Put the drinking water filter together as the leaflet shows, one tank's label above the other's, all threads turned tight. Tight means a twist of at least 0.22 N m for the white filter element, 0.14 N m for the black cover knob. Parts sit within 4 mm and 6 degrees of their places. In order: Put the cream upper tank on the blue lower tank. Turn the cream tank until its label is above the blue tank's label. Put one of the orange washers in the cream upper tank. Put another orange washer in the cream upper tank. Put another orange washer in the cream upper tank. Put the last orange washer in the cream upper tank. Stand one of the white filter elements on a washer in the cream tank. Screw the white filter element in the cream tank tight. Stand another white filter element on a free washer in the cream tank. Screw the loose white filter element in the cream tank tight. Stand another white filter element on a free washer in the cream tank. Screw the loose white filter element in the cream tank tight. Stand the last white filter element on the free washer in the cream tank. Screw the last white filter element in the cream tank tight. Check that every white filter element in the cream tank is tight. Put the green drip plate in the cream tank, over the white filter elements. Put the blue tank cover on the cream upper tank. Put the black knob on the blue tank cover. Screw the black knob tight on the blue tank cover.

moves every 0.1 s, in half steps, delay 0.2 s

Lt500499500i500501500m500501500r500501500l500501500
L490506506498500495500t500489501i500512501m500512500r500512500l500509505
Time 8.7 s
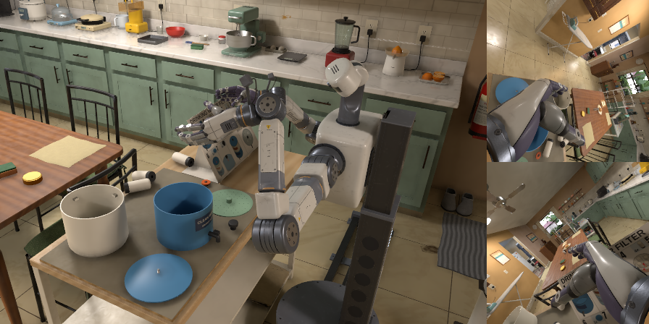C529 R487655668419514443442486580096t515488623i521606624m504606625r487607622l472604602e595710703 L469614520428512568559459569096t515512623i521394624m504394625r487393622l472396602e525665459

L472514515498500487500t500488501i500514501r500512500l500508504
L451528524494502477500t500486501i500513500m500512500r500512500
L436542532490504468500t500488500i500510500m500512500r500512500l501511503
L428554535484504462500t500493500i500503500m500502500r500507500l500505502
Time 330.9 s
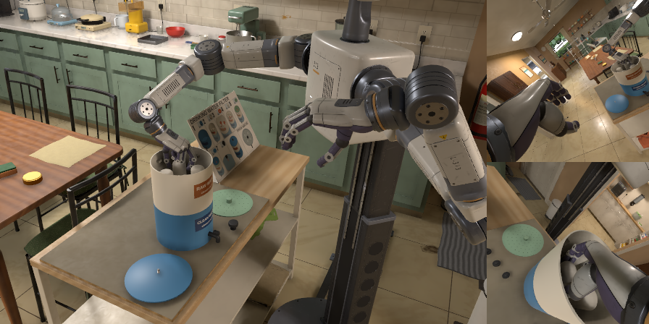C529 R451675561500600500599500489053t513512624i524580625m507580625r490541560l478540555e475598616 L531583416463591517582541461050t515486625i521421625m504421625r487420621l473418610e615612412

R500444500
R500438500i499500500r500500502e502464514
R500438500r500500502l501500501
R500448500r500499501
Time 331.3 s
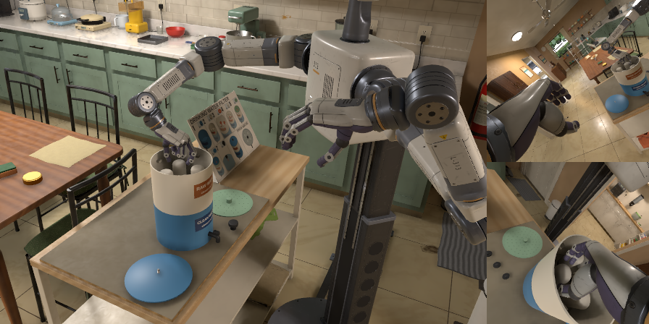C529 R451667561500600500599500489051t514513624i524580625m506580625r490541564l478539559e475593619 L531583416463591517582541461050t515486625i521421625m504421625r487420621l473418610e615612412

R500468500t501501500r500499501
hold
hold
hold
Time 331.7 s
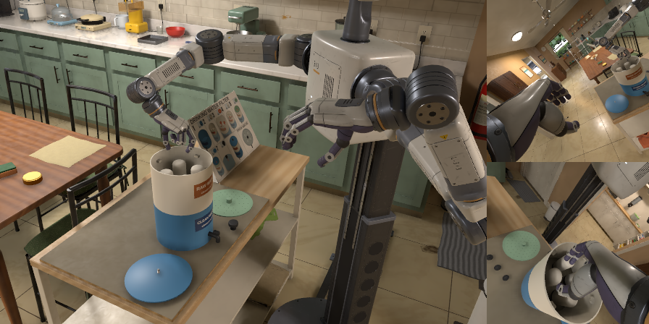C529 R451658561500600500599500489051t514513624i523580625m506580625r490540566l479539559e475590620 L531583416463591517582541461050t515486625i521421625m504421625r487420621l473418610e615612412

hold
hold
R501502498
hold
hold
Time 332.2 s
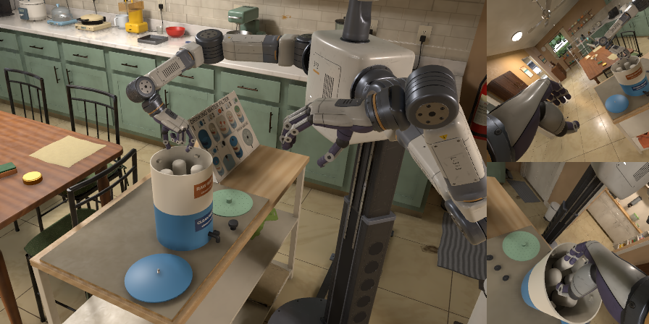C529 R451658561500600500599500489051t515514624i523580625m506580625r490540566l479539559e475590620 L531583416463591517582541461050t515486625i521421625m504421625r487420621l473418610e615612412

hold
Rt500499501i500501501m500499500
Rt500494501i499508501m499490497
Rt500485501i496517501m499471479
Rt500479499i494520499m500466460
Rt500480498i494517497m501479460
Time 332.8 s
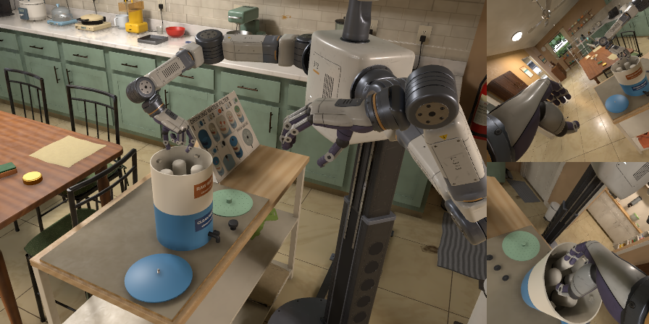C529 R451658561500600500599500489053t515512625i523582626m506577625r490540566l479539559e475590620 L531583417463591517582541461050t515486625i521421625m504421625r487420621l473418610e615612412

Ri495509497m501492474
Rm501499488
Rm500499494
hold
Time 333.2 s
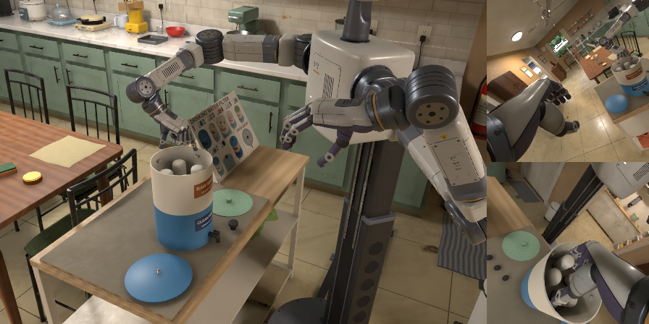C529 R451658561500600500599500489071t515488623i516605624m506544579r490540566l479539559e475590620 L531583417463591517582541461050t515486625i521421625m504421625r487420621l473418610e615612412

R506494510t500516502i500489502
R520484526i500489502
R534476552t500514501i500488501
R548478577t500508499e533480587
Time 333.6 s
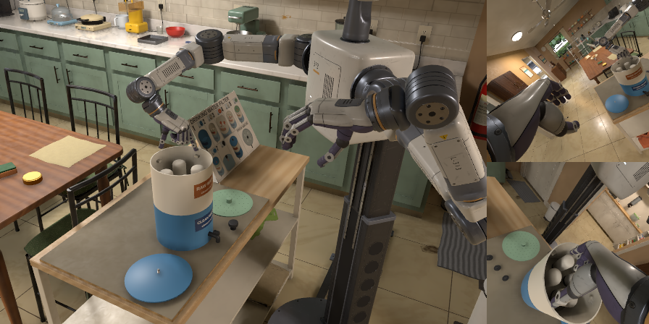C529 R452658562500600501599500489067t515491624i515603625m506543575r490540566l479539559e475590621 L531583416463591517582541461050t515486625i521421625m504421625r487420621l473418610e615612412

R552496595t500509499i500498498e543486595
R549526600t500511500i500494499e549502591
R543560590t500512500i500490500e545520573
R538588574t500510500i500489500e538530553
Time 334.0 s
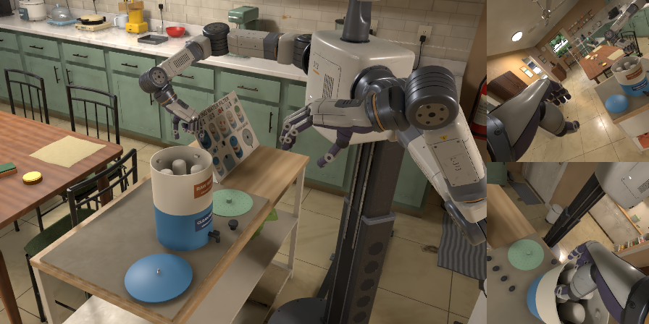C529 R460654576500600500599500489044t515508624i515590626m506543575r490540566l479539559e481587637 L531583416463591517582541461050t515486625i521421625m504421625r487420621l473418610e615613412

R538604556t500507500i500489500e527534534
R541612542t500501500i500493500e518534521
R545614530500502500500t500501500i500494500e512536511
R549614523t500501499i500496499e511542506
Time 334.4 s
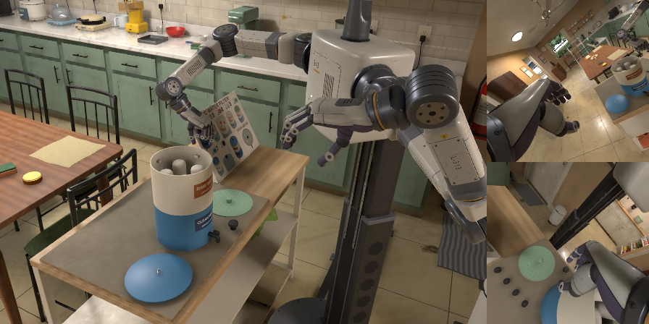C529 R469670592500600500599500489025t515521625i515578626m506543575r490540566l479539559e489592648 L531583417463591517582541461050t515486625i521421625m504421625r487420621l473418610e615612413

R552612513t501512498i501487498m500500498r500500498l500500499e505542496
R556614509t500505499i500494499m500500499r499500500l500499500
R555606504t501512497i501487497m500500497r500500498l500500498
R556598500t499494501i499506501m500500501r500500501l500500501
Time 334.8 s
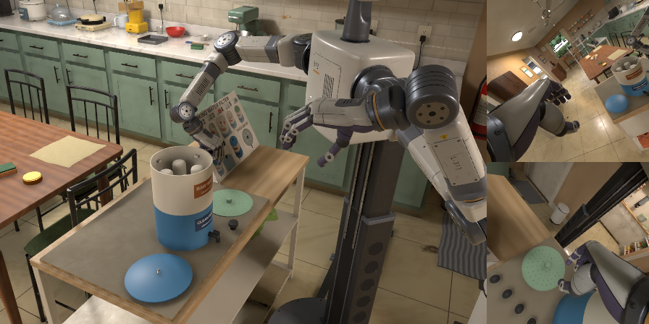C529 R479694597500600500599500488018t515524624i515570625m506543574r490540566l479539559e491600649 L531583417463591517582541461050t515486625i521421625m504421625r487420621l473418610e615612412

R551584497
R541564499e498530483
R526538498t500497501e498516490
R510516498
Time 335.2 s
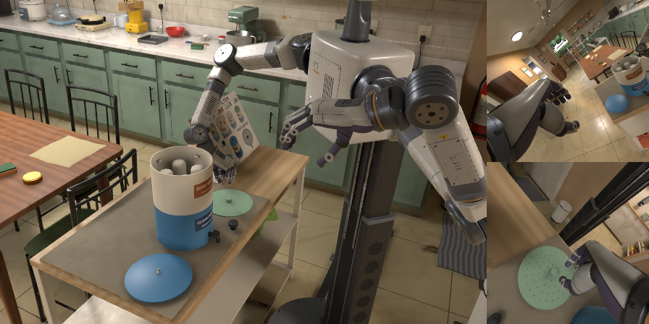C529 R491716597500600500599500488017t515524624i515570625m506543574r490540566l479539560e491611646 L531583416463591517582541461050t515486625i521421625m504421625r487420621l473418610e615612412

hold
hold
hold
hold
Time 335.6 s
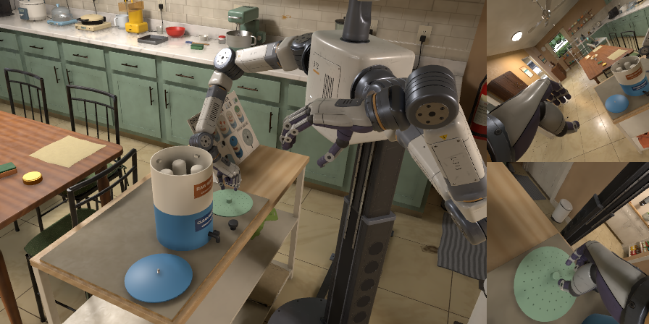C529 R493719597500600500599500488020t515523625i515571625m506543574r490540566l479539560e491612645 L531583417463591517582541461050t515486625i521421625m504421625r487420621l473418610e615612412

R500498500
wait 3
R499522502
R499544502
R500554500
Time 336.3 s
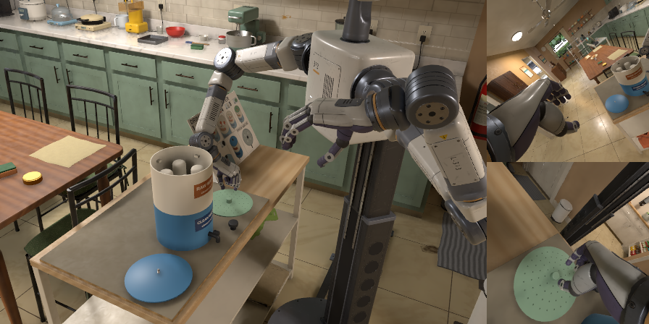C529 R493719597500600500599500488020t515523625i515571625m506543574r490540566l479539560e491612645 L531583417463591517582541461050t515486625i521421625m504421625r487420621l473418610e615612412

R498548499
R498540499
R500532500
hold
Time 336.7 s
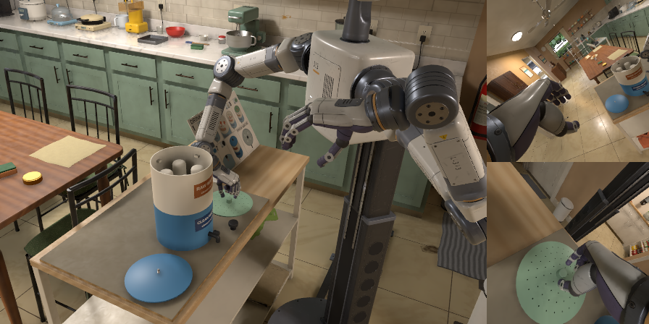C529 R493731597500600500599500488020t515523625i515571625m506543574r490540566l479539560e491620640 L531583416463591517582541461050t515486625i521421625m504421625r487420621l473418610e615612412

R500504500
R500500500
Rt500507500i500495500
hold
Rt500507500i500495500
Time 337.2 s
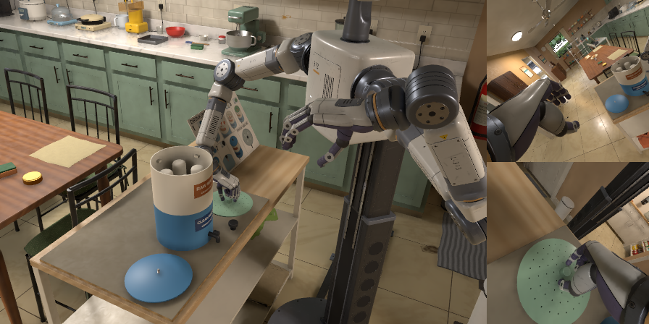C529 R493733597500600500599500488019t515523625i515571625m506543574r490540566l479539560e491621639 L531583417463591517582541461050t515486625i521421625m504421625r487420621l473418610e615612412

Rt500505500i500495500
Rt500505500i500495500
Rt500505500i500494500
Rt501504499i501495499
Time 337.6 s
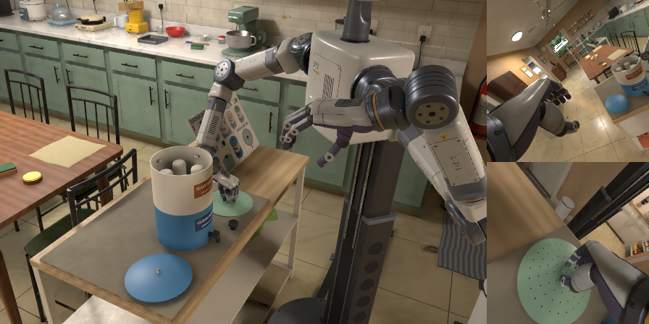C529 R493733597500600500599500488009t515531625i515565626m506543574r490540566l479539560e491621639 L531583417463591517582541461050t515486625i521421625m504421625r487420621l473418610e615612412

Rt501512496i502488496m500500498r500500498l500500498
Rt502519493i503482493m500500497r500500497l501500497
Rt502521492i503481493m500500497
Rt502521492i503480493m500500497r500500497l501501497
Rm500500497r500500497
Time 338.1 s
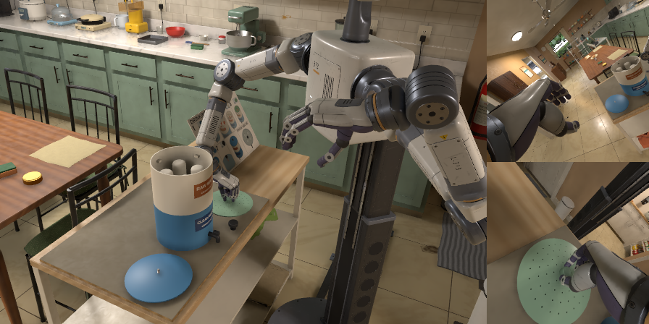C529 R493733597500600500599500488006t515532625i515563625m506543572r490540564l479539558e491621639 L531583417463591517582541461050t515486625i521421625m504421625r487420621l473418610e615612412

Rm500500497l500500498
Rm500500497r500500497l500500498
hold
R500498500t502520493m500500497r500501497l500501498
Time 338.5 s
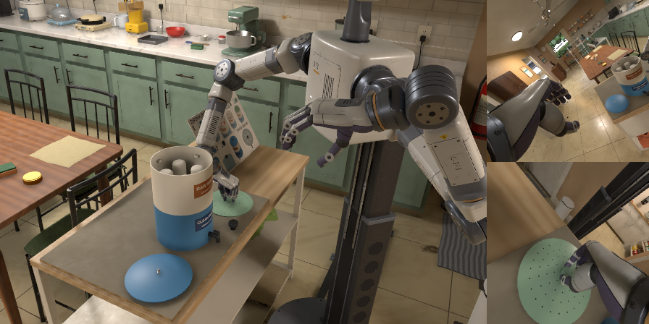C529 R493733597500600500599500488005t515533624i515563625m506544569r490540561l479540555e491621639 L531583417463591517582541461050t515486625i521421625m504421625r487420621l473418610e615612412

R500482500e495484504
R500464500m500500497l500501498e495472513
R499446502500506500500m500501498r499501498e500462527
R503436508500514500500
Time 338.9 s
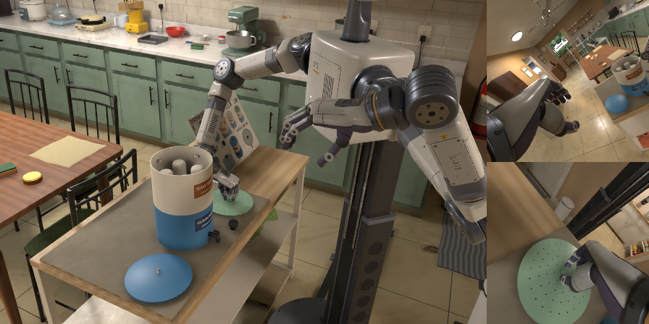C529 R493729597500600500599500488005t515533624i515563625m506544565r490541558l479541552e491618640 L531583417463591517582541461050t515486625i521421625m504421625r487420621l473418610e615612412

R503418508500522500500
R504404509500528500500m500501499r500502499l500501499
R504396509500530500500
R503396506498530499500
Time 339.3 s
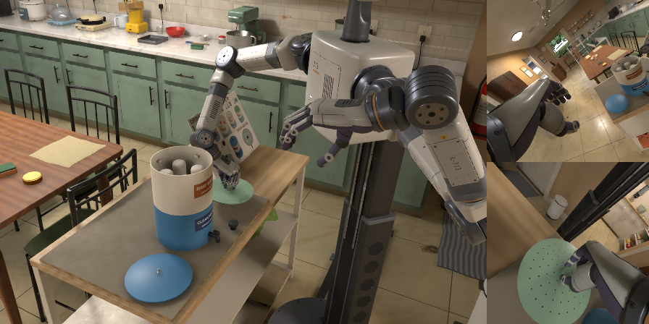C529 R493713598500600500597500474006t515533624i515563625m506545563r490542556l478541551e495608651 L531583417463591517582541461050t515486625i521421625m504421625r487420621l473418610e615612412

R503396504499530497500e542444553
R504396502501530498500
R504396497501528498500
R503396495500530500500
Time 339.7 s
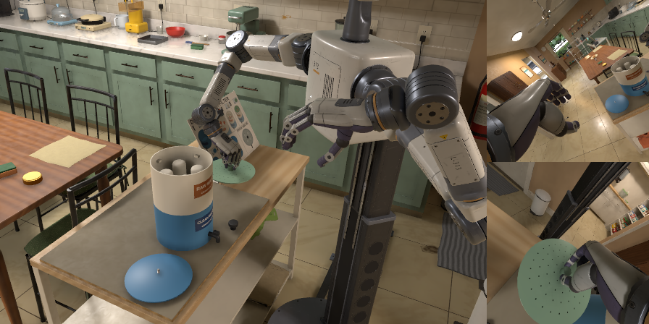C529 R494694599500600500590500457006t515533624i515563625m506545563r490543556l478542550e502600661 L531583417463591517582541461050t515486625i521421625m504421625r487420621l473418610e615612412

R499398488500530500500
R498398483500532500500
R494402472500530500500
R488404462501530498500
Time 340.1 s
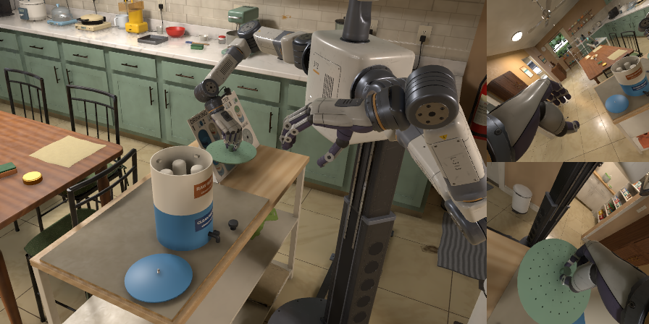C529 R494673598500600500579500439006t515533624i515563625m506545563r490543556l478542550e513592670 L531583417463591517582541461050t515486625i521421625m504421625r487420621l473418610e615612412

R478414448499530497500
R466428435498530499500
R454448424500528500500e448490471
R444464417500524500500e431488455
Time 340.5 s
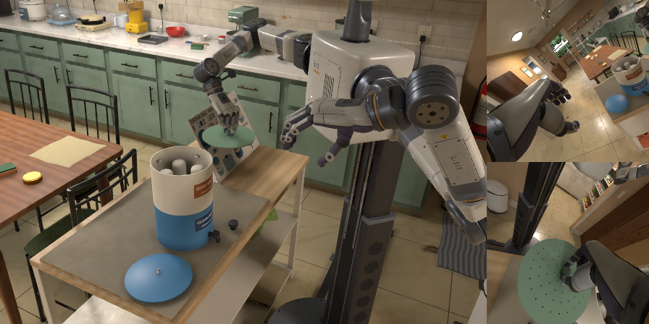C529 R491655589500600500564500423006t515533624i515563625m506545563r490543556l478542550e516589672 L531583417463591517582541461050t515486625i521421625m504421625r487420621l473418610e615612412

R433482413500520500500e423492444
R428496413500516500500e422498437
R423506415499514502500e424500429
R421510418499514502500
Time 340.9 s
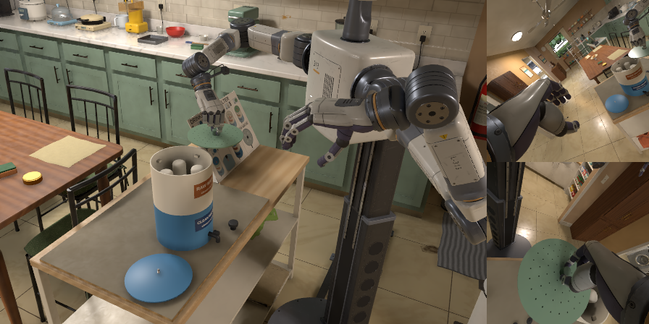C529 R479648572501600500551500414006t515533624i515563625m506545563r490543556l478542550e503587663 L531583417463591517582541461050t515486625i521421625m504421625r487420621l473418610e615612412

R420516424499512502500
R423518431499512502500
R437516444499508502500
R453512460499506502500e473504457
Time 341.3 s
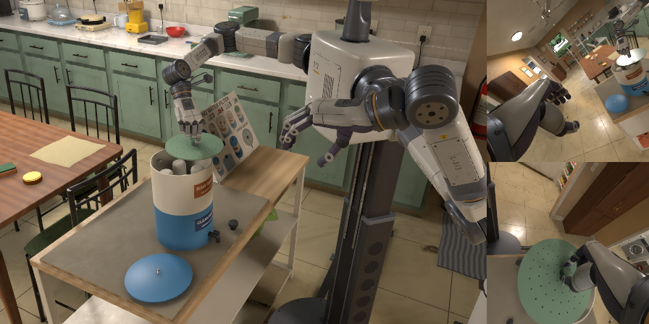C529 R463651556501600500543500410006t515533624i515563625m506545563r490543556l478542550e489588648 L531583416463591517582541461050t515486625i521421625m504421625r487420621l473418610e615612412

R475506478e484496474
R492502494e497498494
R501500503500500500500
hold
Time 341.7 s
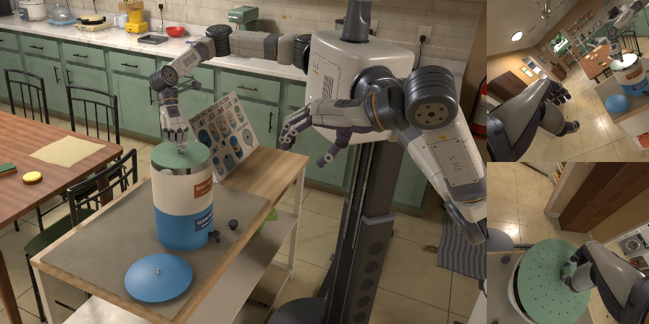C529 R455653548500600500540500408006t515533624i515563625m506545563r490543556l478542550e482589638 L531583416463591517582541461050t515486625i521421625m504421625r487420621l473418610e615612412

hold
R502514501
R502528501498500499500
R503532504
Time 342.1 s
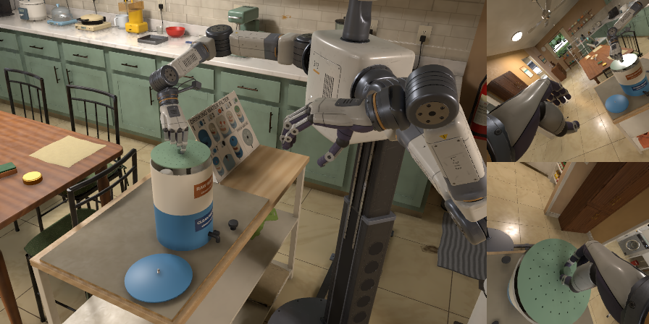C529 R455653549500600500540500408006t515533624i515563625m506545563r490543556l478542550e482589638 L531583417463591517582541461050t515486625i521421625m504421625r487420621l473418610e615612412

R501526503
R502524501
R500526500
R500528500
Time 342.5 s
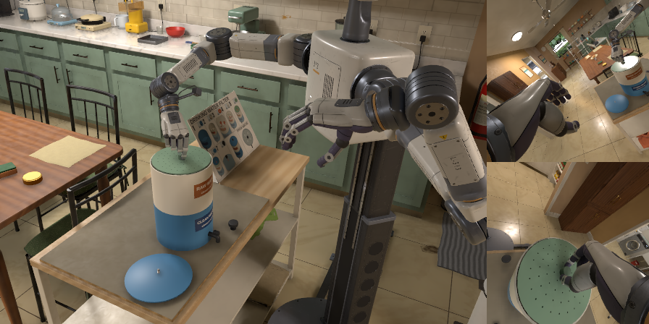C529 R455659549501600499539499408006t515533624i515563625m506545563r490543556l478542550e483592639 L531583417463591517582541461050t515486625i521421625m504421625r487420621l473418610e615612412

R500528500
R501518498
R500508500
hold
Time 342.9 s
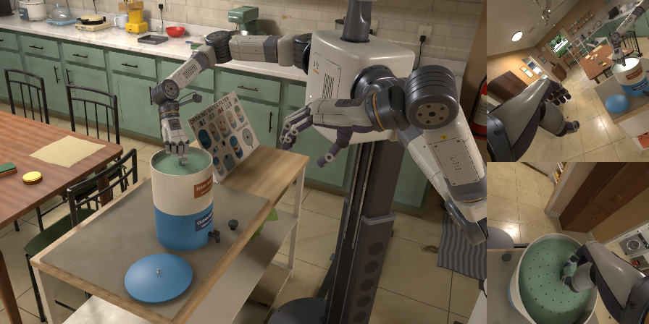C529 R456665549501600499539499408006t515533624i515563625m506545563r490543556l478542550e482595638 L531583416463591517582541461050t515486625i521421625m504421625r487420621l473418610e615612412

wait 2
Lt500501500i499499500
Lt500506500i498492501m500509497r500506498l500501500
Lt500516501i496483501m501526480r501526487l502517497
Lt500522499i495481499m502533461r502537468l506537483
Lt500520498i496483497m502523457r503531454l506540462
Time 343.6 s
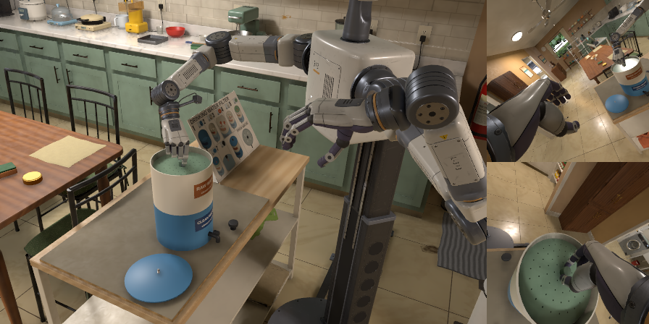C529 R456665549501600499540499408006t515533624i515563625m506545563r490543556l478542550e482595638 L531583417463591517582541461052t515487625i520418626m504423625r487421621l473419610e615612412

Lm501509471r501513462l503523458
Lm501501489r501502478l500506471
Lm500500496l500499486
Lm500500498
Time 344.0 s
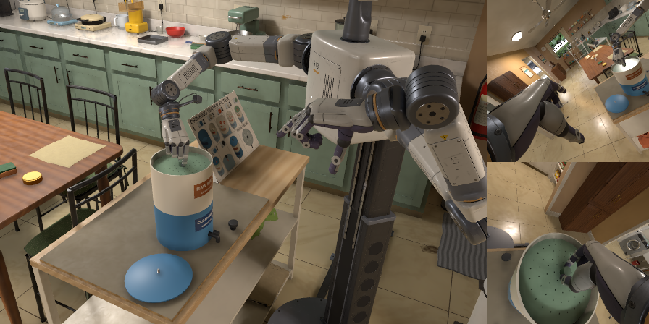C529 R456665549501600499540499408006t515533624i515563625m506545563r490543556l478542550e482595638 L531583416463591517582541461071t515511623i515395624m506456577r490460572l478462568e615612412

Rt501511497i502488497 L495510504t500485501i500515501r500500498
Rt500501500i500499500 L484532514499500497500t500483502i500516502r500500499
R500492500t500498500i500502500e498490499 L470560523498500495500t500486501i500514501
R500474500t500496500i500504500e499482502 L453584530497500494500t500489500i500512500
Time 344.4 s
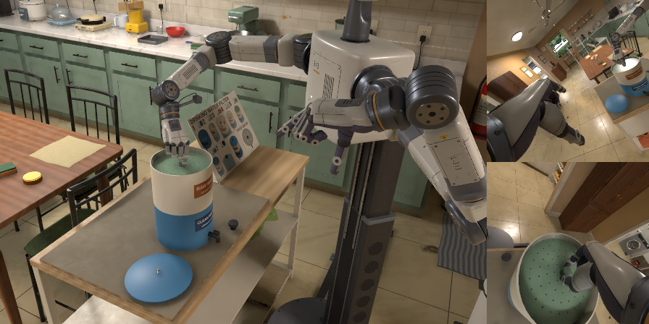C529 R456665549501600499540499408007t515532624i515564626m506545563r490543556l478542550e482595638 L531584417463591517582541461059t515504624i515404625m506456575r490460566l478461560e615614413

R498458499t500492500i500507500m500500502r500499502l500499501e501478507 L440600532495500493500t500489500i500511500e510520512
R498450499t500492500i500506500m500498504r500498504l500499503e503478508 L434606536496500491500t500488500i500511500
R500458509497502501500t500495500i500502500m500500506r500497505l501498506 L432606539496502491500t500489500i500512500
R503474529498504504500m500500506r500499506l501499504 L429604542496502491500t500491500i500512500
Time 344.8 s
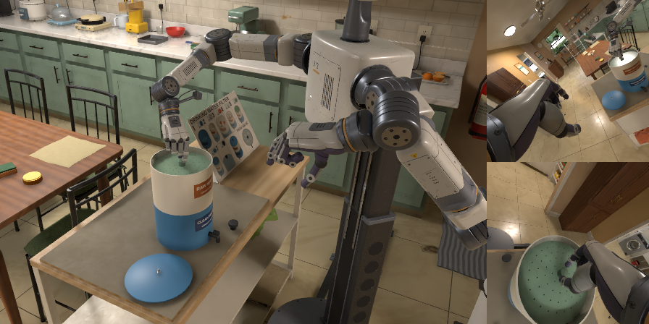C529 R456660549501600499540499408014t515528625i515568626m506545563r490543556l478542551e482592638 L522599422467593515584536460039t515490625i515418626m506456575r490460566l478461560e616618415

R504486556496506507500m500500506l501498504 L426602547496500491500t500491500i500506500
R506490580495508513500m500499504r500500503l501499503 L428598551495500493500t500491500i499506500e473470483
R509488599493512517500m500499504r500500502 L432596553495500493500t501490498i501513497m500500499r500500499l501500499e449512494
R513486610494514520500m500500502r500500502l500500502 L431596554495500493500t500498499i500503499m501500500r500500499e429554506
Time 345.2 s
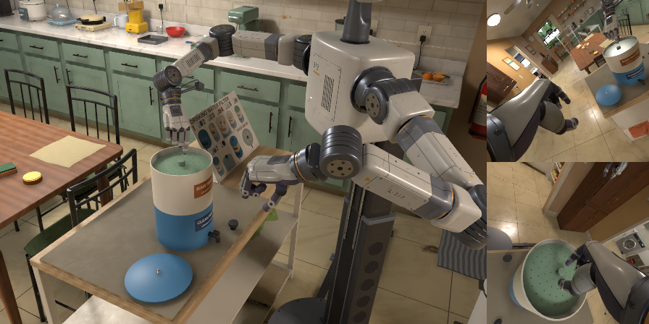C529 R456654557497600497537499407019t514523624i515570626m506544571r490541563l479539557e490589649 L506624432475596513586528458019t515477625i515431626m506456574r490460566l478461560e613613412

R514488616494516520500r500500502 L429596558497500494500t500499500m501500500r499500500e417576517
R516490617493516521500 L427598559495500493500i499496501m500500501r500500501
R515490614494518524500 L427598561495500493500
R517494615495518527500 L427598563495500493500
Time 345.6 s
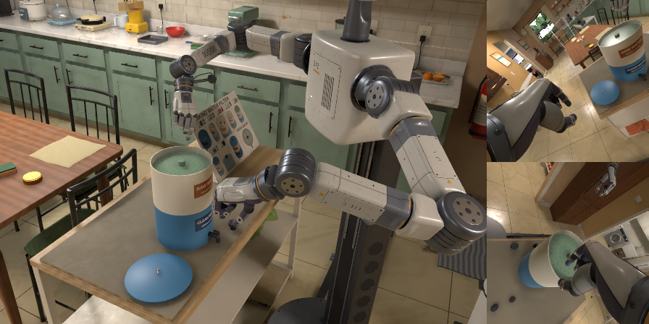C529 R458651576484599494528499404019t514523624i515570626m507544574r490541565l479539559e504588664 L494641442480597510587523457011t515472624i515436625m507456574r490460566l479461559e602622413

R521496612496520529500 L431596563495500493500
R525500608498522530500 L431594563495500493500
R525502603497524532500e635494530 L433594564497500494500
R527506600499524533500e637498517 L430594565497500494500e457530534
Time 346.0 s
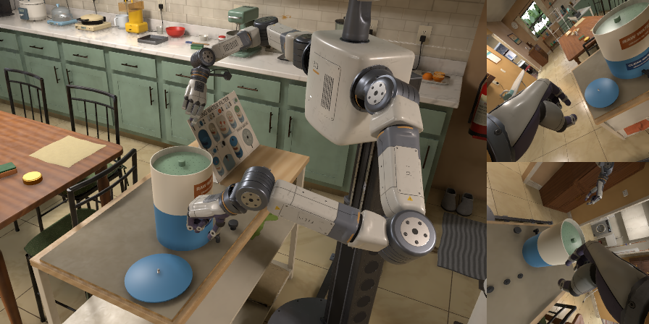C529 R461650603462592494513499401019t514523624i515570626m507544574r490541566l479539559e538586680 L478664456486599507588515456011t515472624i515435625m506456575r490460566l479461559e580639424

R526510597499524536500 L430596565497500492500e426542568
R527510591502524535500 L428594564496500491500
R523512582502522530500 L431598572496500491500
R517506563502516522500 L431594568494500495500
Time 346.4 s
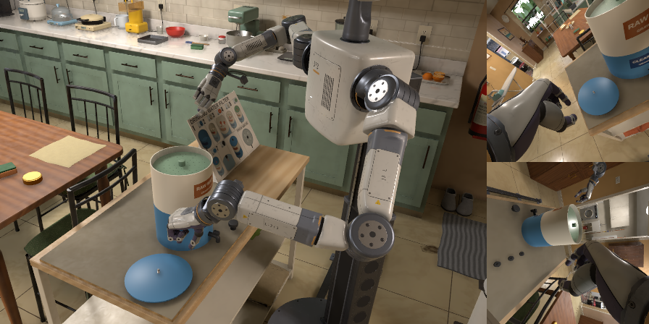C529 R465650620443582500499500400019t514523624i515570626m507544574r490541566l479539559e558586682 L465680467491599505589511455011t515471624i515435625m506456575r490460566l479461559e569645432

R510504541502510514500 L434592567496500495500
R503502520 L435588563497500494500
R499502506501502503500 L441580557e430492570
L454562546497500496500
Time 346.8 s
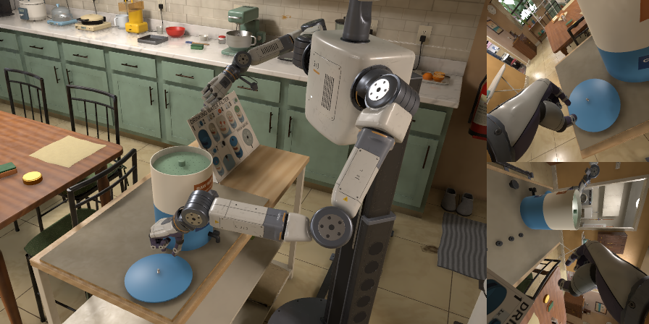C529 R469651635430571509486500401019t514523624i515570626m507544574r490541566l479539559e576590680 L450702483497600502589503455011t515471624i515435625m506456575r490460566l479461559e550651454

L470542527
L487520511
hold
hold
